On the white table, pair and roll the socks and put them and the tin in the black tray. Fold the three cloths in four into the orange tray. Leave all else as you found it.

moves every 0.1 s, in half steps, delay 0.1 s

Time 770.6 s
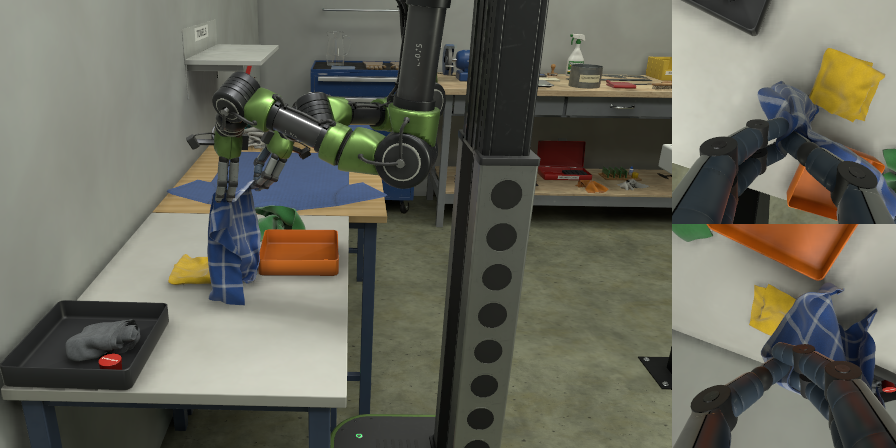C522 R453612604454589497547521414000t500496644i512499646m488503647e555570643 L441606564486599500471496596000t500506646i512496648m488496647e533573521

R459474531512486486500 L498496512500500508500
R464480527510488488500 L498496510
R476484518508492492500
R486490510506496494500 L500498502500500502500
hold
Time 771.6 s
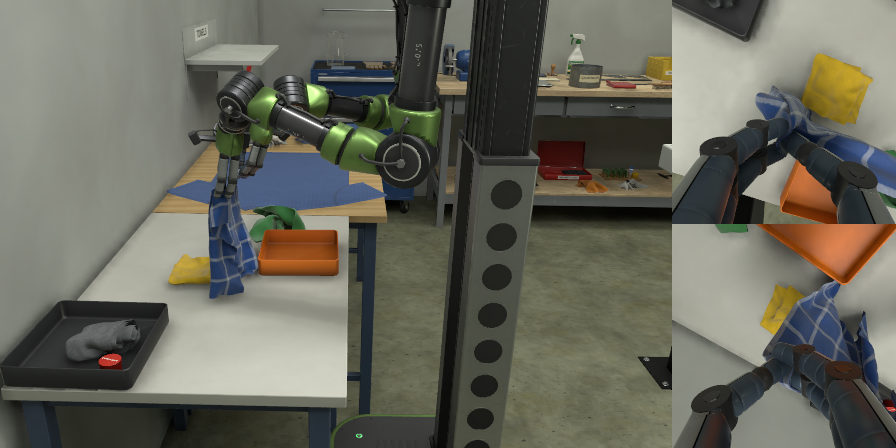C522 R445608609463593500556523420000t500497644i512499646m488504647e550572637 L440605567482598501472494596000t500506646i512495648m488496647e534573521

hold
hold
hold
hold
hold
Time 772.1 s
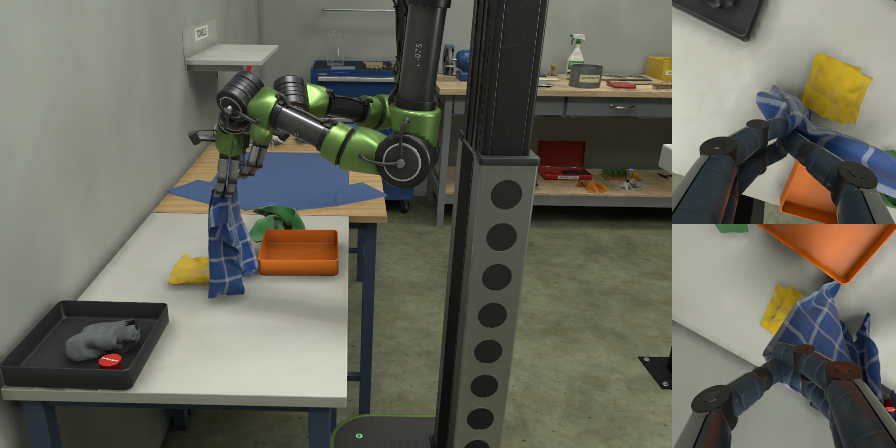C522 R445608609463593500556523420000t500497644i512499646m488504647e550572637 L440605567482598501472494596000t500506646i512495648m488496647e534573521

hold
R504502498 L504502494
R504504492498500500500 L504506490
R504512478496500500500 L504516476498500498500
R505520464494500500500 L505526462
R505528448492500500500 L505538448498502496500
R505534436492500500500 L507546440498502494500
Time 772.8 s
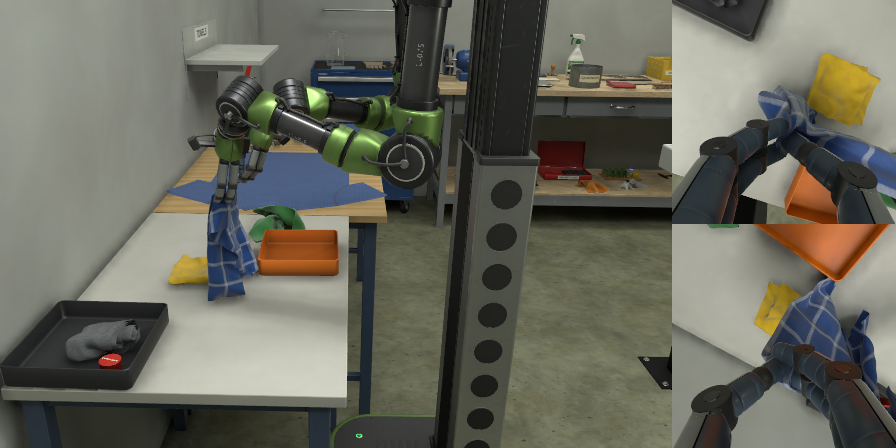C522 R445610605463593498556521420000t500497644i512499646m488504647e549572637 L441608563483599501472494596000t500506646i512495648m488496647e535573520

R505538428492500500500 L507550434498502492500
R507538426490500498500 L509552432496502492500
R507538426490498498500 L509552432496502492500
R509540428490498498500 L509554434498504494500
R511542430490498498500 L511554436498502494500
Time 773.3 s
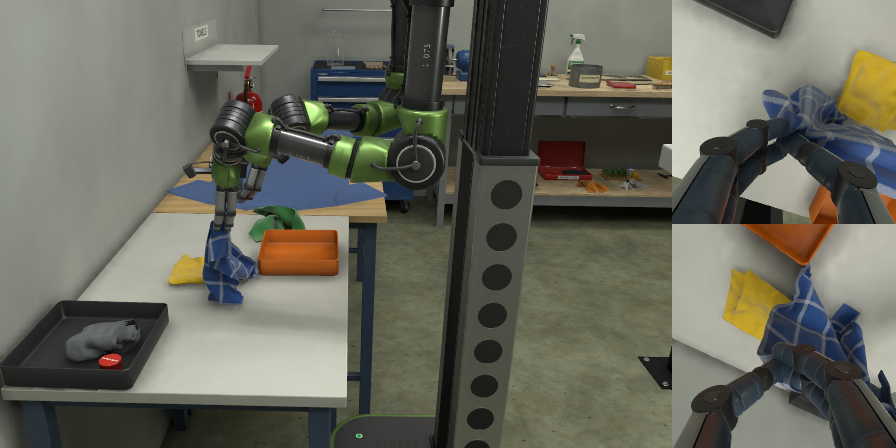C522 R446618590464593493557516420000t500497644i512499646m488504647e544572634 L442619550489599500473497596000t500506646i512495648m488496647e538573520

R513544432490500498500 L513556438498502492500
R515544434490500498500 L515556438498502492500
R515544436492498498500 L515558438498504492500
R515546438492498498500 L513556440498502492500
R513546438492498496500 L513556440498502492500
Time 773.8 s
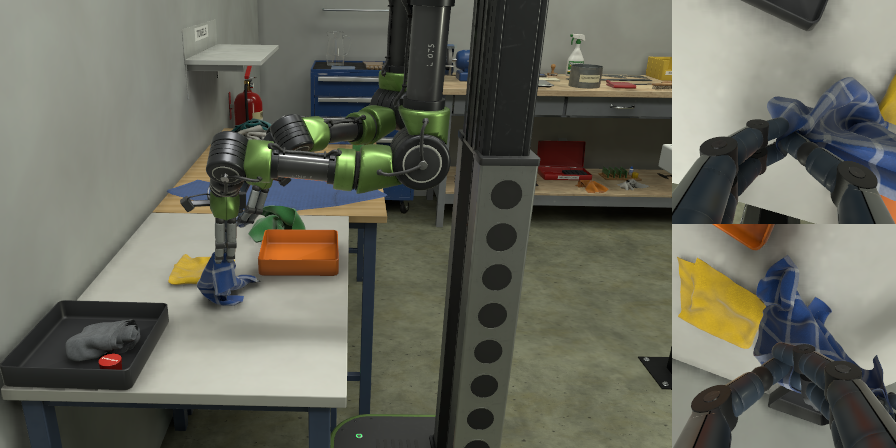C522 R448627576465593487558511419000t500497644i512499646m488504647e539573631 L444631536494600499475499597000t500506646i512495648m488496647e539573520

R515544440492500496500 L513556442498502492500
R513542444492500496500 L513554446500504492500
R513540452494500498500 L513550454500504494500
R511538462 L513548464498504496500
R510534472 L512544474498506498500
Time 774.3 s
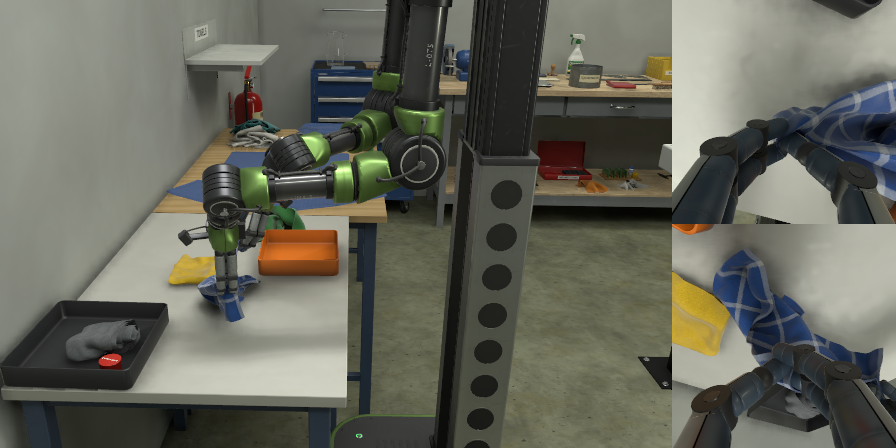C522 R450637563467593483559506420000t500497644i512499646m488504647e534572624 L447644524500600500478500598000t500506646i512495648m488496647e535573519

R508532482498500500500 L506542482498506500500
R502528490 L496540492
R498528500 L488540502498504500500
R494524508 L478538512498506500500
R490522512 L474536518
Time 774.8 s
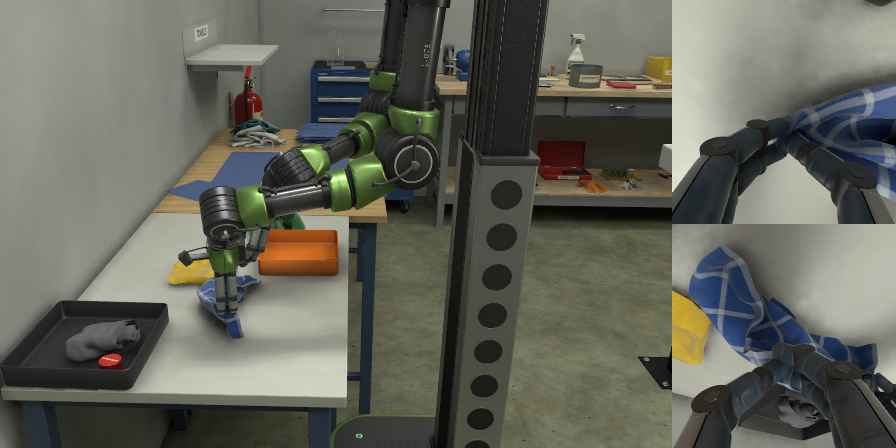C522 R450643561467593482559505420000t500497644i512499646m488504647e532572622 L447652522500600499481501598000t500506646i512495648m488496647e532573519

R488520516 L468532525500504502500
R488516516 L470530526
R488514516 L468526527500502502500
R488512514 L468524527
R488510514 L470520524
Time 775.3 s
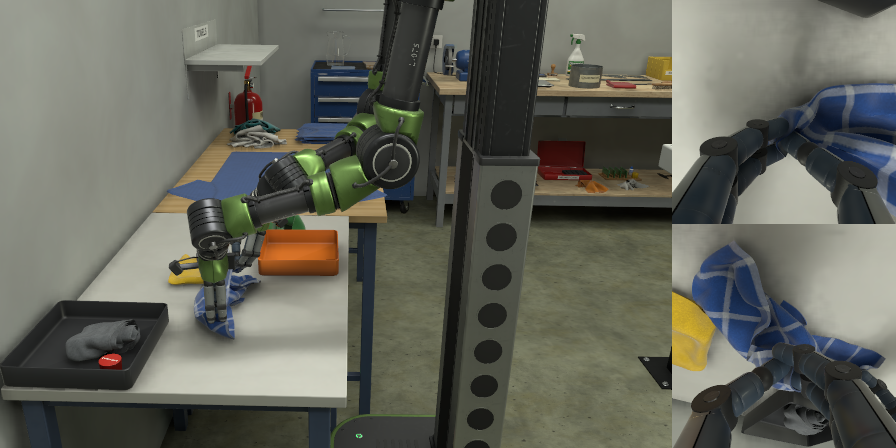C522 R447647563467593482560505420000t500497644i512499646m488504647e531572621 L440659527500600499484501599000t500506646i512495648m488496647e524572518

R490508512 L474516522
L484512516
R498502506 L490506510
L496502506
hold
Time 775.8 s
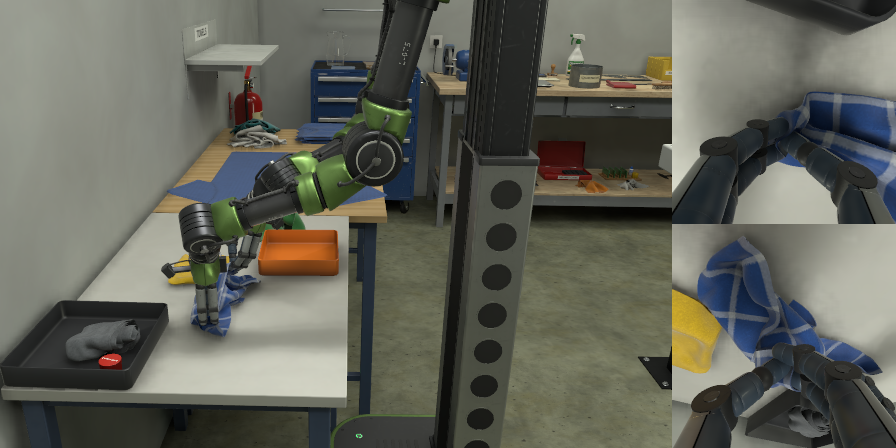C522 R445649565467593482559505420000t500497644i512499646m488504647e530572621 L436662530500600499484501599000t500506646i512495648m488496647e518571518

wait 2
L502500500500500500500t500478488i500520490m500518491
Lt500488492i500510493m500509494
L502500498t500506498i500493498m500492498
L502498498t500517500i500484499m500483500
Lt500521501i500479499m500478500
L502496498m500483501
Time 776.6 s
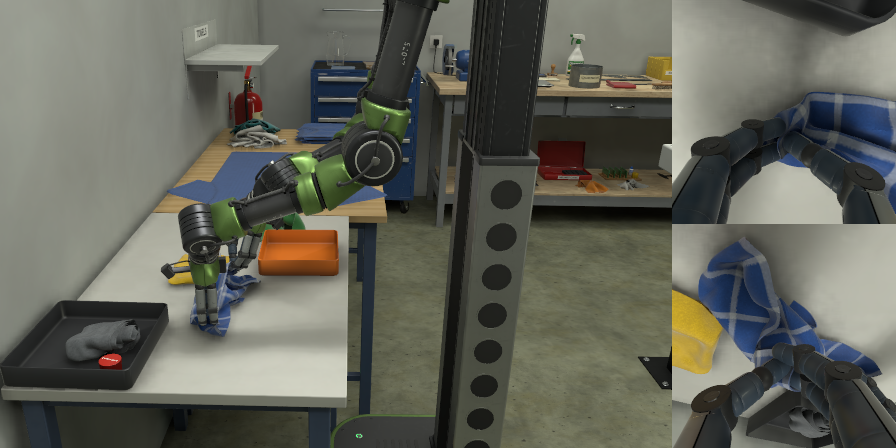C522 R445649565467593482559505420000t500497644i512499646m488503647e530572621 L435662530500600499484501599003t500511644i512490646m488490646e517571518

R502498500 L502494498t500507500i500491500m500491500
L502490496m500498500
L502488496
L504484496
L506478494
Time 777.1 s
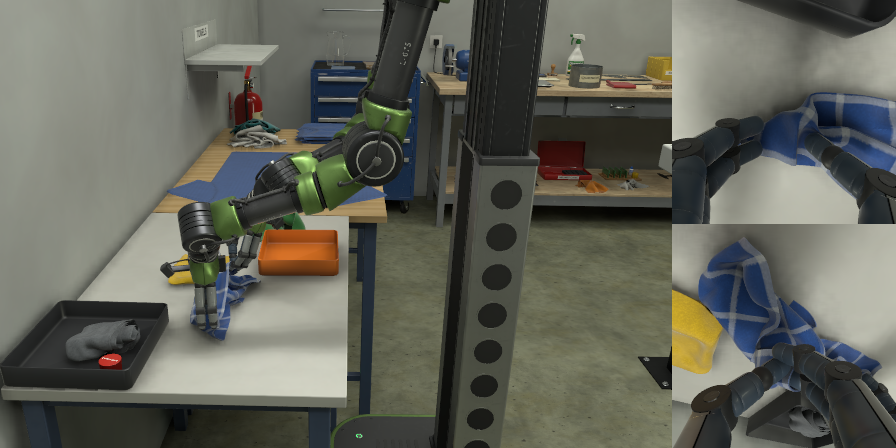C522 R445649565467593482559505419000t500497644i512499646m488503647e530572621 L435661530500600499484501599034t500526645i512475646m488475646e518571518

L506474494
L510470492
L512470492
L512472492
L512478492
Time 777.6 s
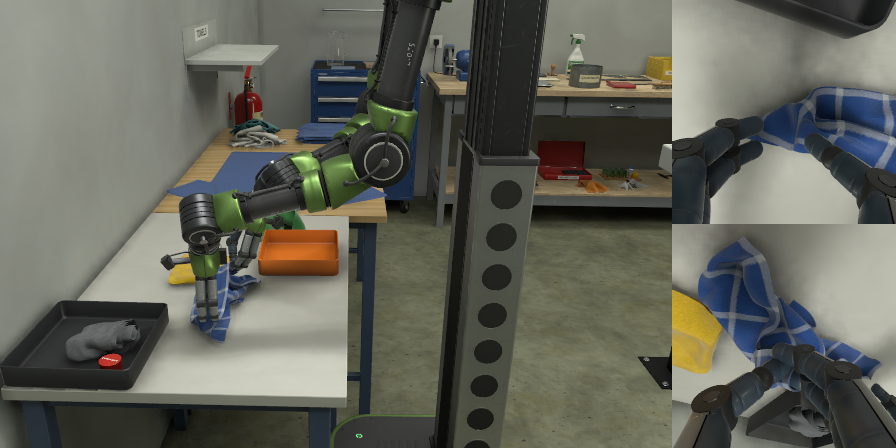C522 R445649565467593482559505420000t500497644i512499646m488503647e530572621 L437656528500600499484501599034t500526645i512474646m488475646e521571518

L512484494
L510490494
hold
hold
hold
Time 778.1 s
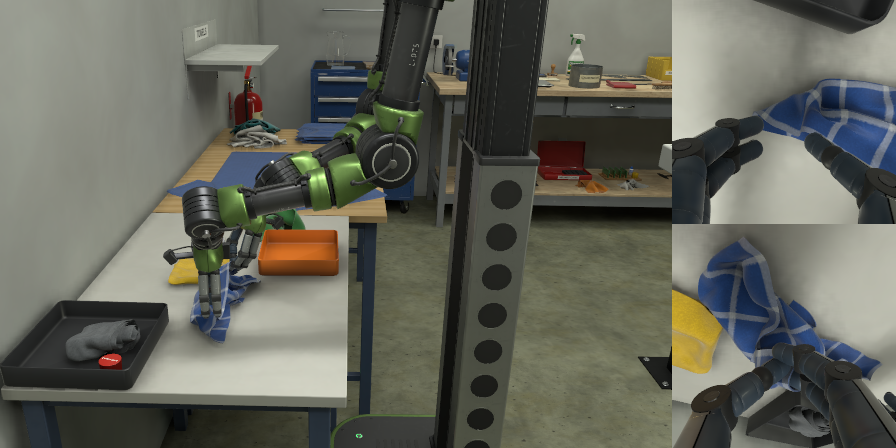C522 R445649565467593482559505420000t500497644i512499646m488503647e530572621 L438653526500600499484501599034t500526645i512474646m488475646e524572518

hold
L504500502t500496500i500505500m500505500
L506502500500498498500
L514508500500492496500t500496500
L520514498500488496500t500499500i500501500m500501500
L528524498498484494500t500495499i500504499m500504499
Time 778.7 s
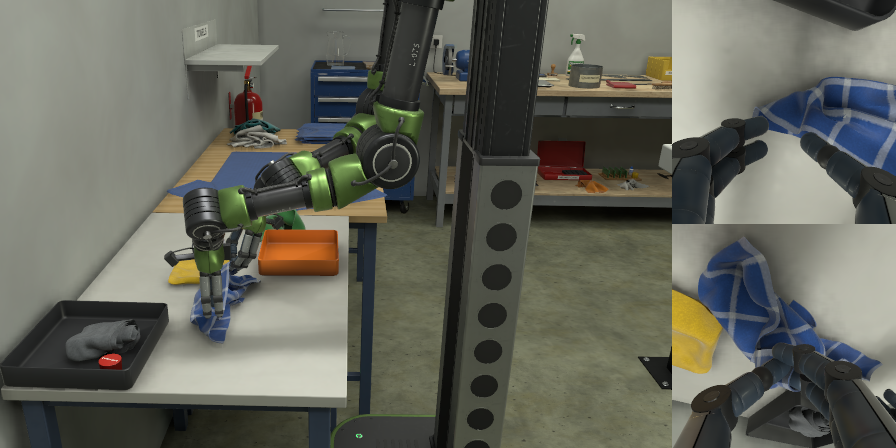C522 R445649565467593482559505420000t500497644i512499646m488503647e530572621 L440654526501600499481501598026t500522645i512479646m488479646e524572518

L530530498498482494500t500498500i500502500m500502500
L528534500498484494500t500496499i500504499m500504499
L522536500500490496500t500500501i500500501m500500501
L512534500500494498500t500496499i500503499m500503499
L502530500t500501501i500499501m500499501
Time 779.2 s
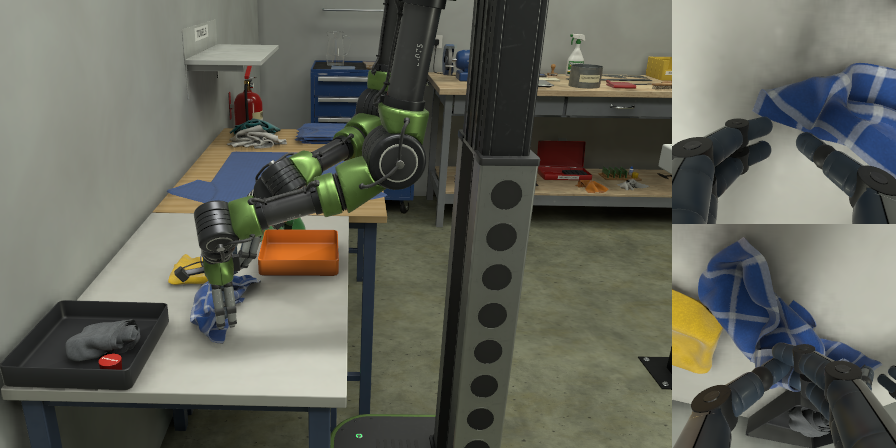C522 R445649565467593482559505420000t500497644i512499646m488503647e530572621 L445661526506600499471503596020t500519645i512482646m488482646e527572519

L494522500
L490514500
Lm500499500
L498502502
hold
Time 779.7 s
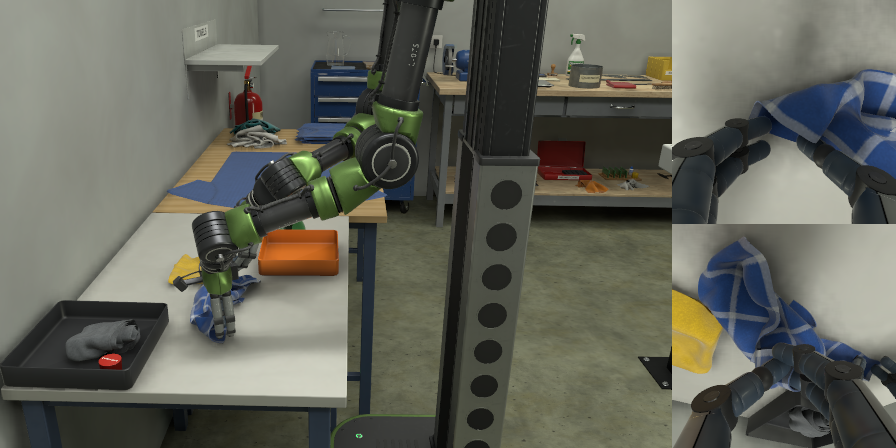C522 R445649565467593482559505420000t500497644i512499646m488503647e530572621 L444665526506600499471503596021t500520646i512481647m488481647e523572518

L500498500
L500498500
hold
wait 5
L500504502
L498508500
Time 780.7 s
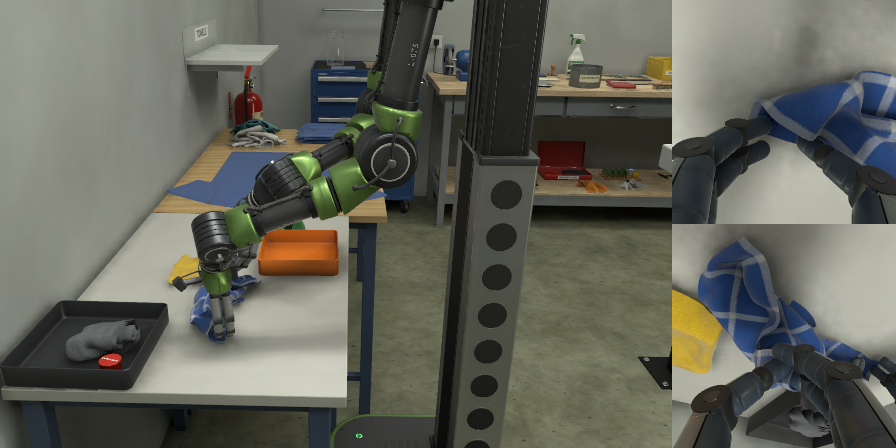C522 R445649565467593482559505420000t500497644i512499646m488503647e530572621 L443665526506600499471503596021t500520646i512481647m488481647e523572518

L498512500
L500512500
L502512500
L502508500
L502506500t500502501
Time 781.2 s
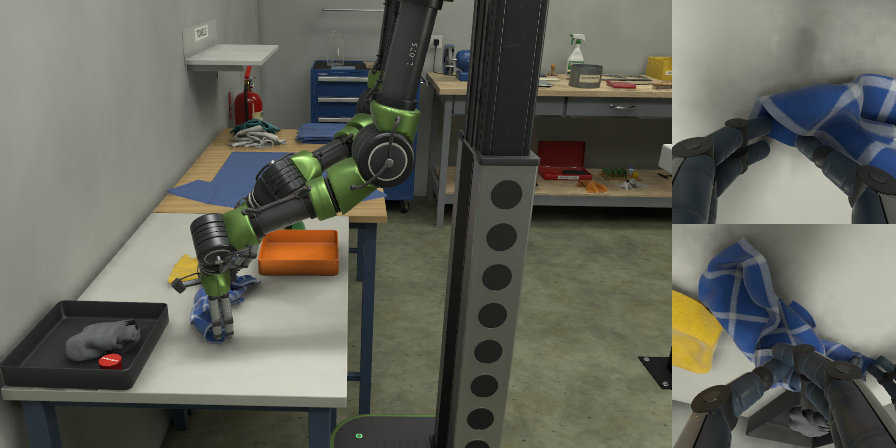C522 R445648565467593482559505420000t500497644i512499646m488503647e530572621 L443666526505600499471503596020t500519645i512481646m488481647e522571518

hold
Lt500503501
hold
hold
Lt500497501i500504500m500505500
L504504500
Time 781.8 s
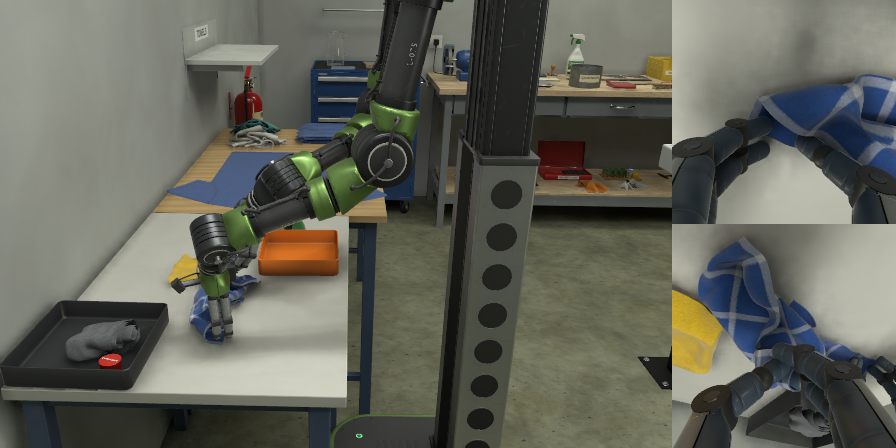C522 R445649565467593482559505420000t500497644i512499646m488503647e530572621 L442666526505600499471503596020t500519645i512482646m488481647e522571518

Lt500496500i500505500m500505500
Lt500496500i500505500m500505500
L506506500t500496500m500505500
Li500504500m500505500
Lt500496501i500504501m500505500
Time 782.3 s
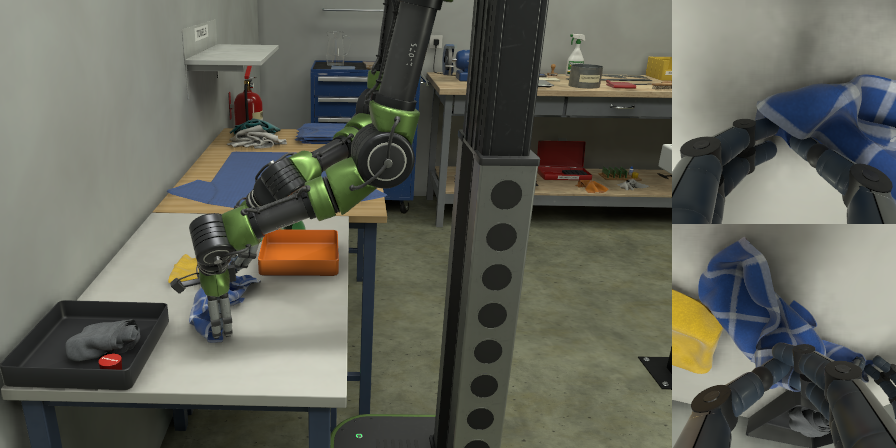C522 R445649565467593482559505419000t500497644i512499646m488503647e530572621 L442666526505600499471503596008t500513645i512488646m488488647e522571518

Li500504501m500505500
Lt500496501i500504501m500505500
Lt500495500i500505500m500505500
Lt500499500i500506500m500506500
Lm500507499
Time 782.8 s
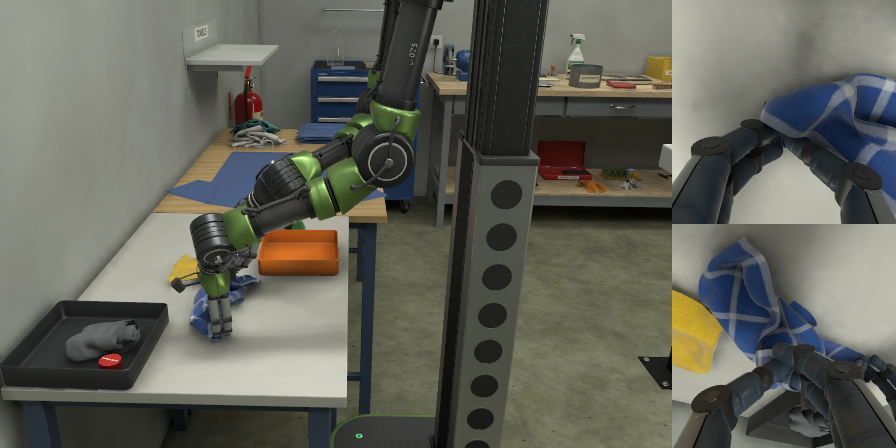C522 R445648565467593482559505420000t500497644i512499646m488503647e530572621 L442666526505600499471503596000t500509646i512493647m488493648e522571518

Lt500498499i500502499m500505498
L504506502t500490496i500506497m500509496
Lt500482492i500512494m500514493
L504504502t500478488i500516492m500518490
L504502500
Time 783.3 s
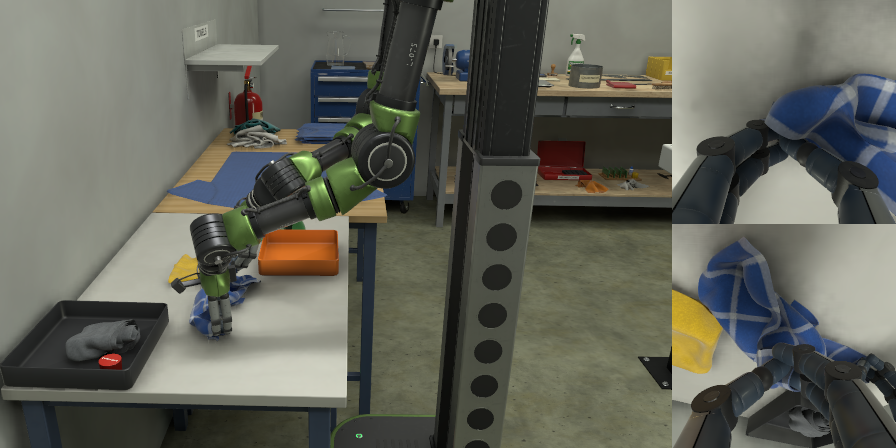C522 R445649565467593482559505420000t500497644i512499646m488503647e530572621 L442666526505600499471503596000t500504644i512498645m488499646e522572518

L504504500t500483490
Lm500514492
L504504502
hold
L504506502
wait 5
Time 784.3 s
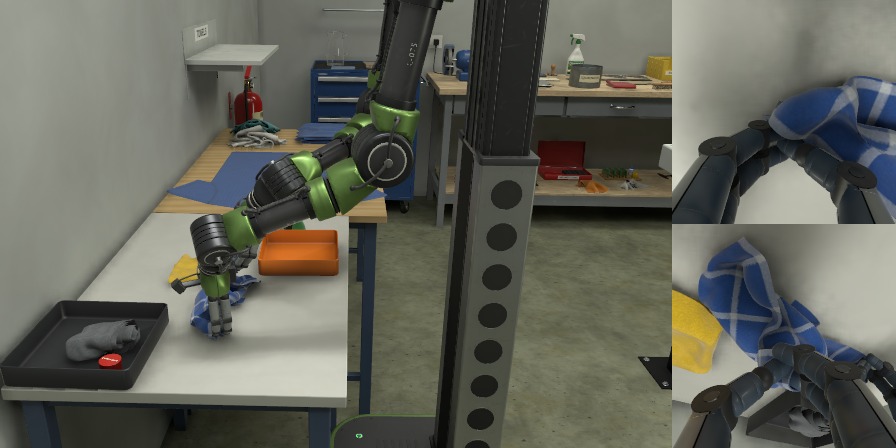C522 R445648565467593482559505420000t500497644i512499646m488503647e530572621 L442666526505600499470503596000t500503643i512499645m488499646e522571518

hold
L506504500
L506500500
L504494500
L504484502
L504474502
L502466502
L502464500
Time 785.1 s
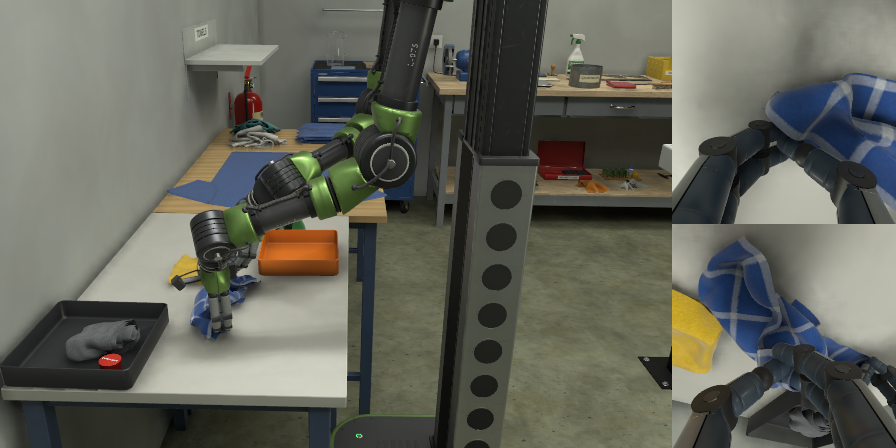C522 R445649565467593482559505419000t500497644i512499646m488503647e530572621 L443664526506600499471503596000t500503643i512499645m488499646e523572518

L502464500
L502468500
L502472502
L500480502
L502486502
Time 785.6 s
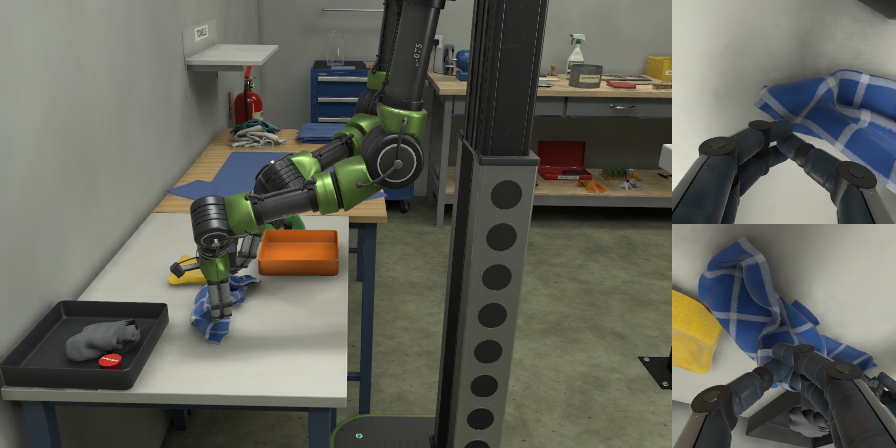C522 R445649565467593482559505420000t500497644i512499646m488503647e530572621 L443657526506600499471503596000t500503643i512499645m488499646e526572518

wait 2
Lt500486493i500511495m500511494
Lt500493497i500505498m500505497
Lt500499499i500501500m500500499
Lt500502500i500498500m500498500
hold
Lt500502500i500497500m500498500
L500500500500498500500t500509501i500491501m500491501
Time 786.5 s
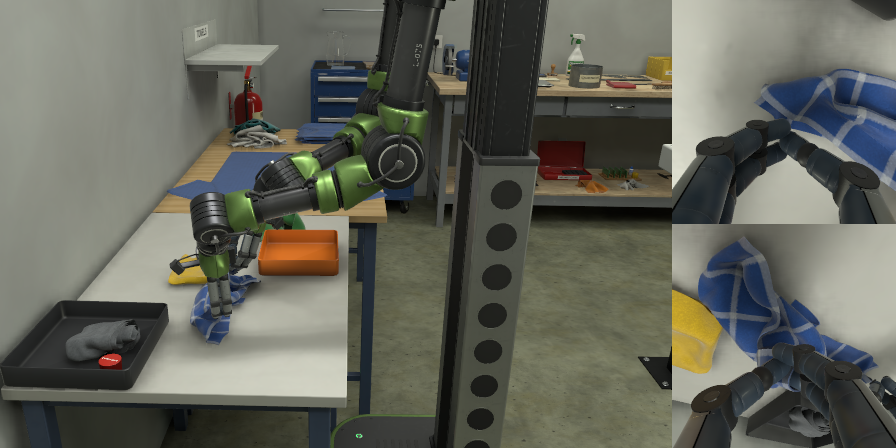C522 R445649565467593482559505420000t500497644i512499646m488503647e530572621 L443656526506600499471503596000t500505644i512497645m488497646e526572519

L498500498500490500500t500517502i500483502m500483501
L496500496500482502500t500517501i500483501m500482501
L494500494500472504500
L492502492500466504500t500505500
L492502490500460504500m500498500
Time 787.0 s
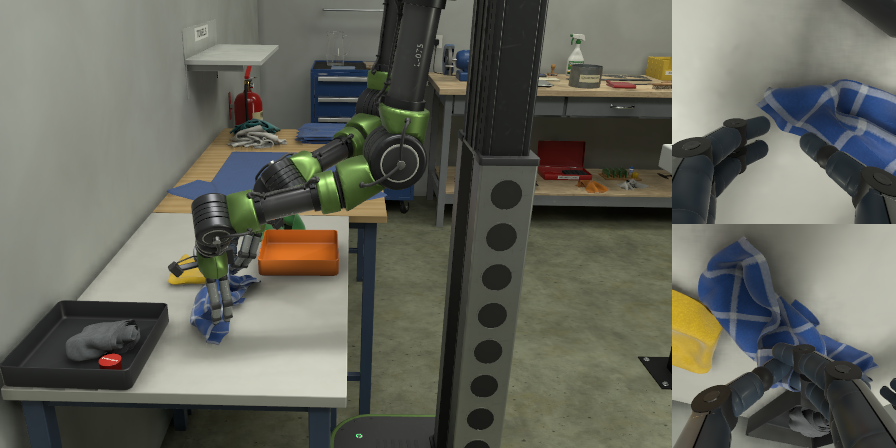C522 R445649565467593482559505420000t500497644i512499646m488503647e530572621 L442656525505600499460502592027t500523645i512479647m488479647e527572519

L490502490498458504500
L490502488498458506500
L488502490498458506500
L490504490500456506500
L492504492500456504500
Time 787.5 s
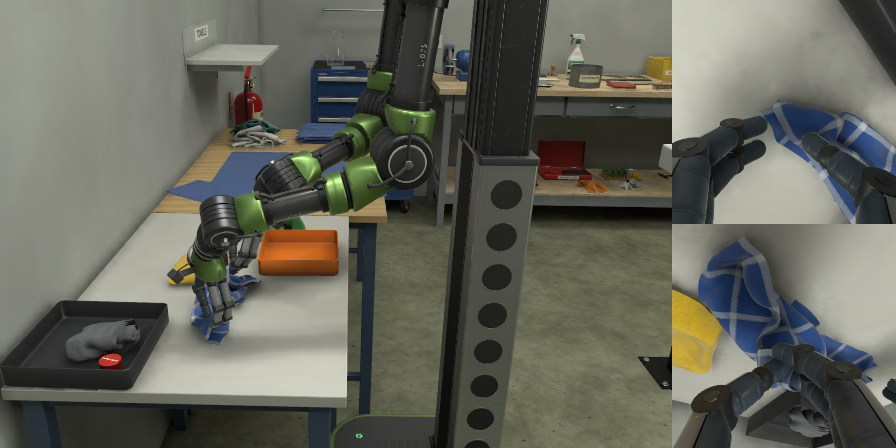C522 R445649565467593482559505420000t500497644i512499646m488503647e530572621 L439657522502600500434501575029t500524645i512478647m488477647e531573519

L494506494500456502500
L496506496498456502500
L498506496498456502500
L500506498498458500500
L500508498500458500500
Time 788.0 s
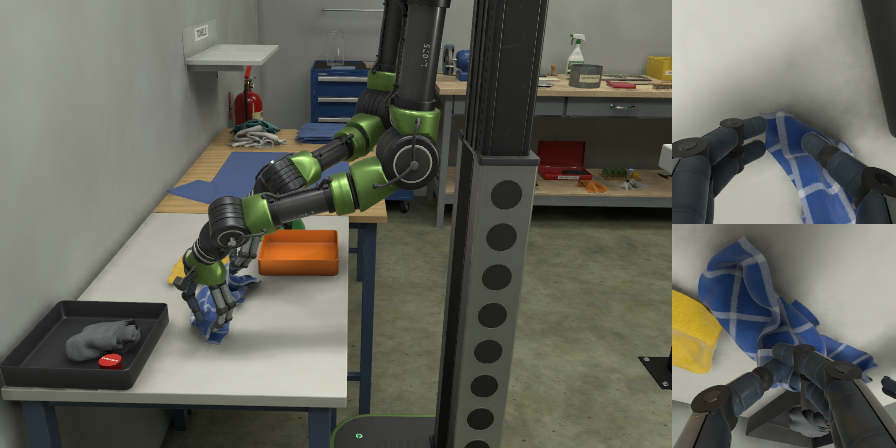C522 R445649565467593482559505420000t500497644i512499646m488503647e530572621 L438658521501600500413501550029t500524645i512478647m488477647e533573519

L500510498500460500500
L500512498500464500500
L500514498498472500500
L500516500498480500500
L500518502
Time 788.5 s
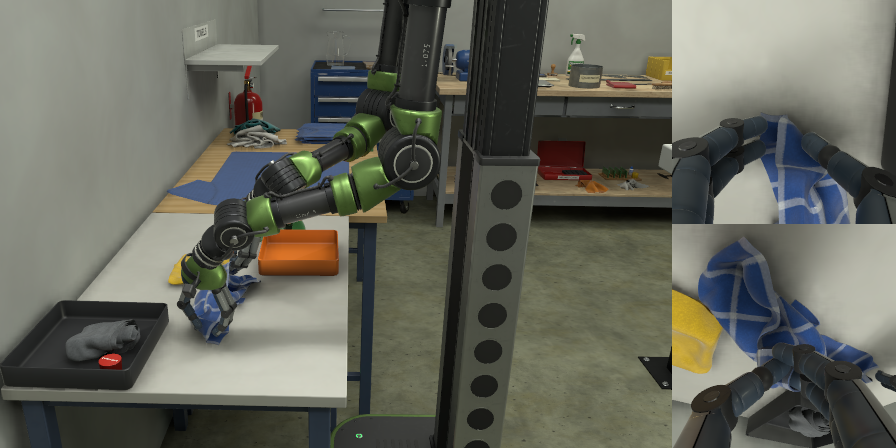C522 R445649565467593482559505420000t500497644i512499646m488503647e530572621 L437662520501600500403501524029t500524645i512478647m488477647e534573520

L498518502
L498516502
L498510500
L500506500
L500502500
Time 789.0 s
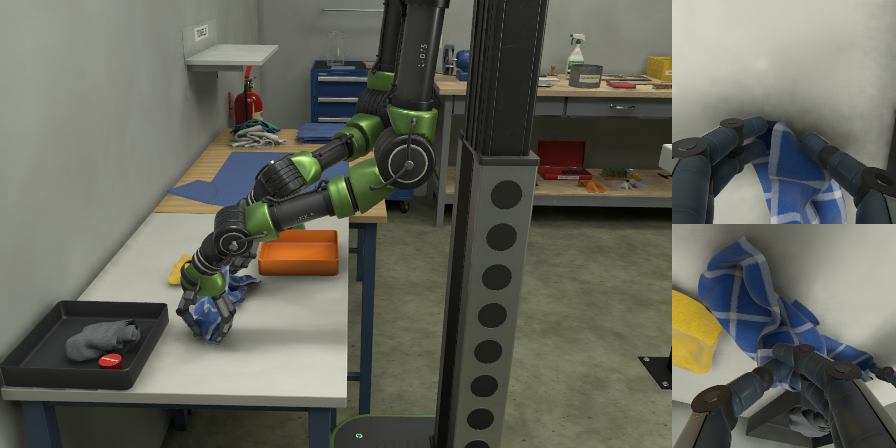C522 R445649565467593482559505420000t500497644i512499646m488503647e530572621 L437665520501600500403501522029t500524645i512478647m488477647e532573519

hold
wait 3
L500498502
L498500504
L496500506
L496502508
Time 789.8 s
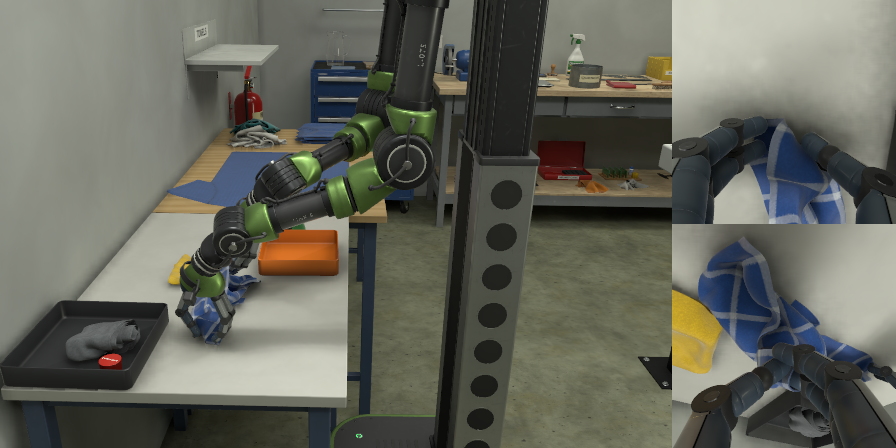C522 R445649565467593482559505420000t500497644i512499646m488503647e530572621 L436665521501600500403501522029t500524645i512478647m488477647e531573520

L498504508
L500506506
L500506504
L500504502
L502506502t500499500i500501500
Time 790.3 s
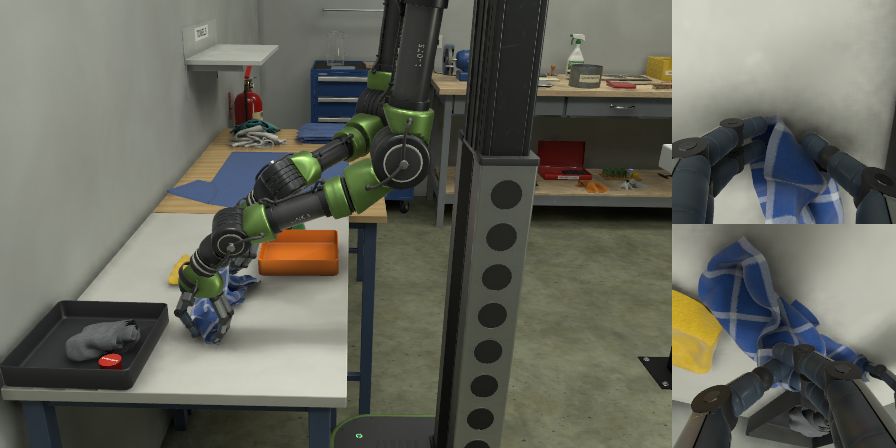C522 R445648565467593482559505420000t500497644i512499646m488503647e530572621 L435666522501600500403501522029t500524645i512477647m488478647e530572520

Lm500501500
hold
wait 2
L504504500t500496500i500505500m500505500
L506502500
Lt500496500
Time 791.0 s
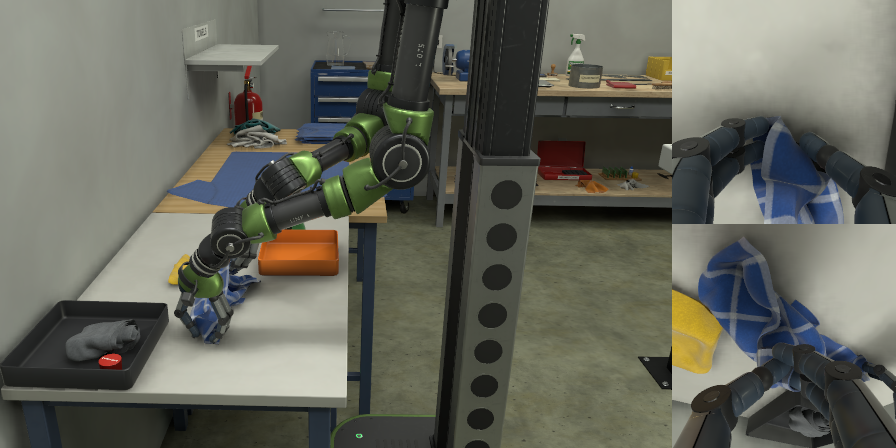C522 R445649565467593482559505420000t500497644i512499646m488503647e530572621 L435666522501600500403501522024t500521645i512480646m488480646e529572520

L510500500t500496500i500504500m500504500
L510500500t500496500i500504500m500504500
L512502500t500496500i500504500m500504500
L510502500t500496500i500504500m500504500
L510500498t500496501i500504501m500504501
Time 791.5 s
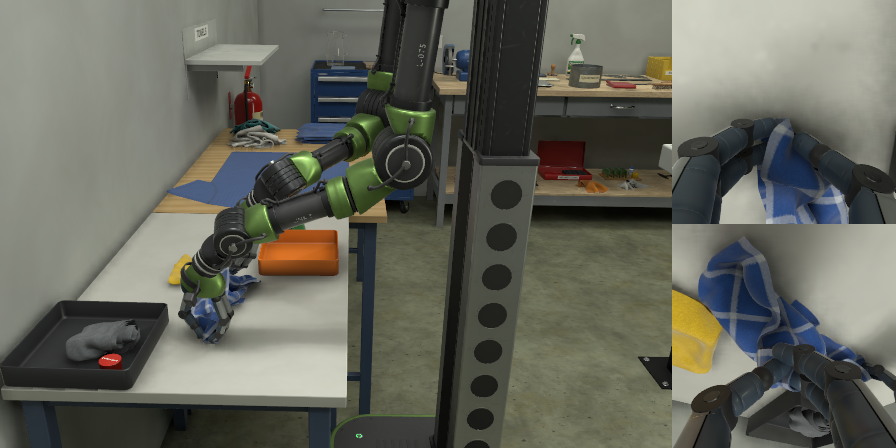C522 R445649565467593482559505420000t500497644i512499646m488503647e530572621 L436666521501600500403501522012t500515645i512486646m488486646e531573520

Lt500496501i500504501
L506502500t500495500i500504500m500504500
Lt500494500i500505500m500505500
Lt500494500i500505500m500505500
L504502500t500494500i500505500m500505500
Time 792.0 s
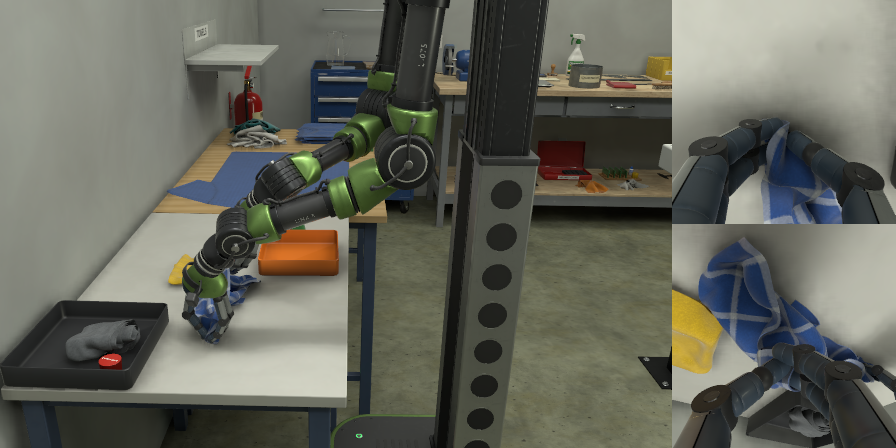C522 R445649565467593482559505420000t500497644i512499646m488503647e530572621 L437666521501600500403501522001t500510646i512492647m488491647e532573520

Lt500493499i500506499m500506499
Lt500497498i500507499m500507499
Lt500496498i500504499m500503499
Lt500488494i500508496m500509496
Lt500480490i500512493m500514493
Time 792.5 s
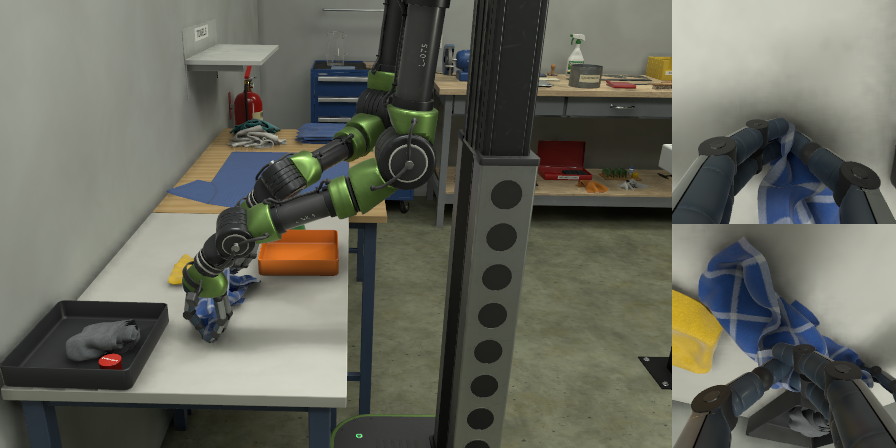C522 R445649565467593482559505420000t500497644i512499646m488503647e530572621 L437666521501600500403501522000t500509647i512495647m488493648e532573520

Lt500475486i500517491m500518491
hold
L504502502i500516492
Lt500478488
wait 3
R502498502 L502498500
R502496504 L502496502500502500500
R502494506 L502486502500506500500
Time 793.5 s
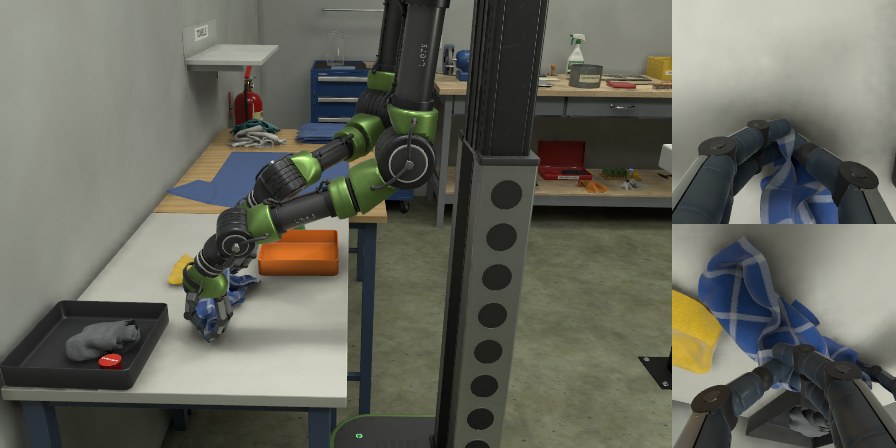C522 R445648565467593482559505420000t500497644i512499646m488503647e530572621 L437666521501600500403501522000t500506645i512497646m488493647e532573520

R500490510 L502474504500510502500
R500486512 L502460502500514502500
R500482516502500502500 L504452504500516502500
R500478520 L504446508500520502500
R498474526504500502500 L502444514500524502500
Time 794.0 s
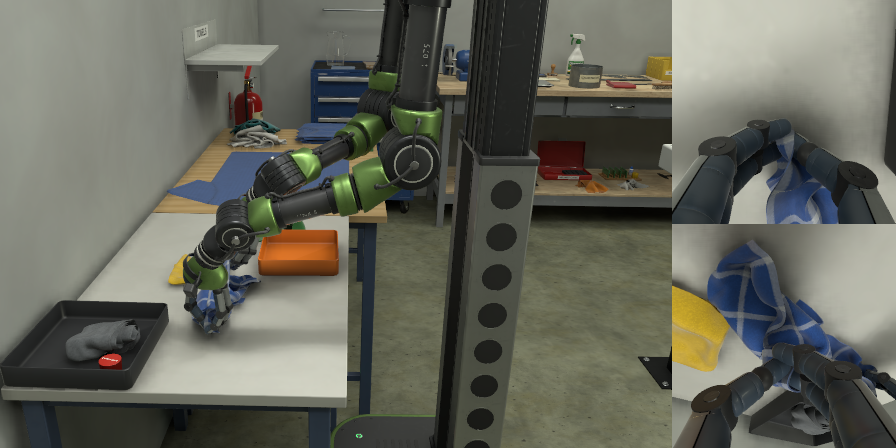C522 R445646567467593482559505419000t500497644i512499646m488503647e531572623 L438660522500600500404500530000t500506645i512497646m488493647e535573520

R499468534504500502500 L502442522500528504500
R497462540506500502500 L500440530500532504500
R495458546506502502500 L501436536498536506500
R495456550506502502500 L501434538498538506500
R495454550506502504500 L503434540498540506500
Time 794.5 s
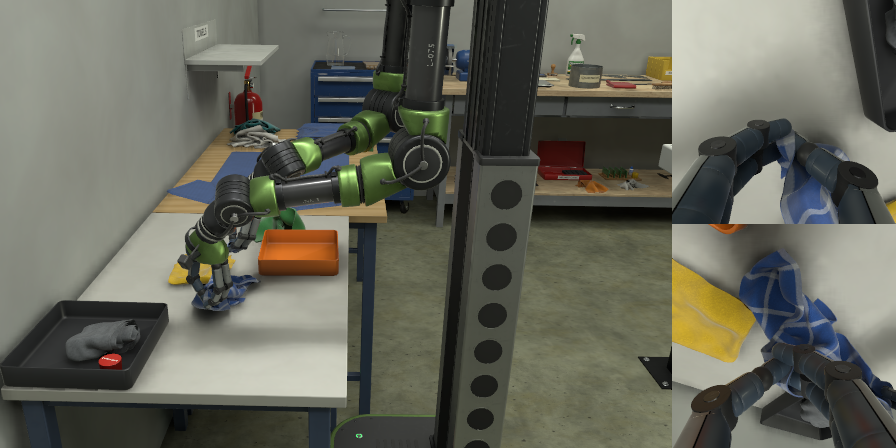C522 R443639575466593486559509420000t500497644i512499646m488503647e536573627 L437647527497600499414498551000t500506645i512497646m488493647e539573520

R495454550 L503436538500538506500
R495454550506500504500 L503436540500538506500
R495452550506502502500 L503434540498538506500
R495450552508502502500 L501434544498538506500
R493448554506502502500 L501434546498536506500
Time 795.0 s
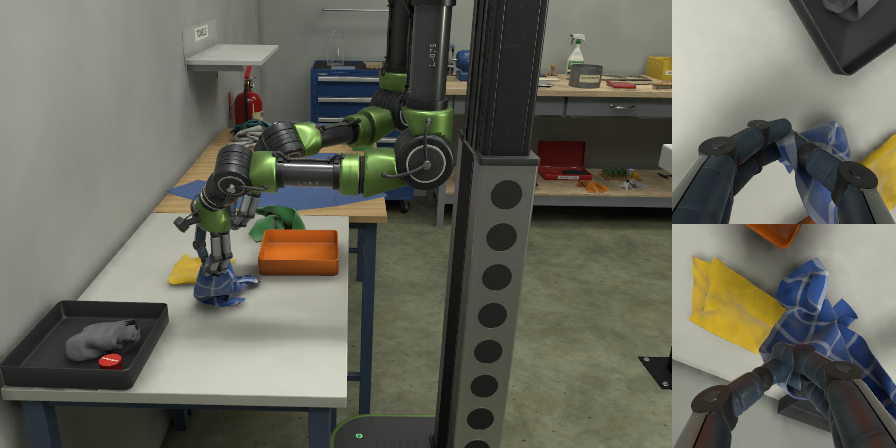C522 R442629586464593489558513419000t500497644i512499646m488503647e540573631 L438633535492600499432495573000t500506645i512498646m488493647e540573520

R493446556506500502500 L499434550498534506500
R493442556506502502500 L501432552496534508500
R491440556508502502500 L501432554496534508500
R493440558508502502500 L501434554496532508500
R493442556 L501436552496530506500
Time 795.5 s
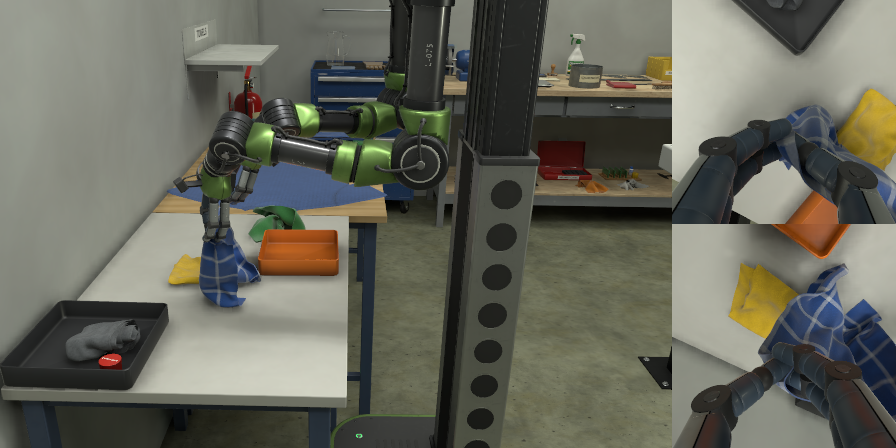C522 R440618597463593493557517420000t500497644i512499646m488503647e543573633 L437620545487599499451494587000t500506645i512498646m488493647e539573519

R495444554506502502500 L499438550498528506500
R495448548506502502500 L499442546498524506500
R497452544508502500500 L501448540498518506500
R497458536 L501454534498514506500
R496464530506500500500 L500462528498510504500
